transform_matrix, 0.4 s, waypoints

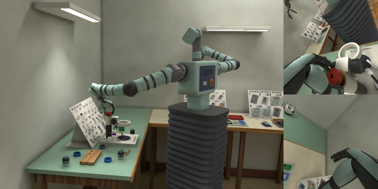R 304 -477 481, 0 0 -100, 100 7 0, 81, tips 13 -10 103, 18 89 104, 3 90 105. L 426 448 202, 0 0 -100, 14 99 0, 46, tips 13 -10 104, 22 -68 105, 5 -68 106. Base. Camera -843 1513 631, 66 -73 -17, -74 -67 2
right matrix: -0.065 0.998 0.004 0.304 0.998 0.065 -0.002 -0.477 -0.002 0.004 -1.000 0.481; gripper: 0.081; thumb: 0.013 -0.010 0.103; index: 0.018 0.089 0.104; middle: 0.003 0.090 0.105
left matrix: -0.990 0.143 -0.003 0.426 0.143 0.990 0.002 0.448 0.003 0.001 -1.000 0.202; gripper: 0.046; thumb: 0.013 -0.010 0.104; index: 0.022 -0.068 0.105; middle: 0.005 -0.068 0.106
base: 0.000 0.000 0.000

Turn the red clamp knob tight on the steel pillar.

right matrix: -0.065 0.998 0.005 0.303 0.998 0.065 -0.002 -0.476 -0.003 0.005 -1.000 0.482
left matrix: -0.748 -0.664 -0.005 0.425 -0.664 0.748 -0.003 0.450 0.005 0.001 -1.000 0.202; gripper: 0.047; thumb: 0.013 -0.009 0.104; index: 0.020 -0.070 0.105; middle: 0.005 -0.070 0.106
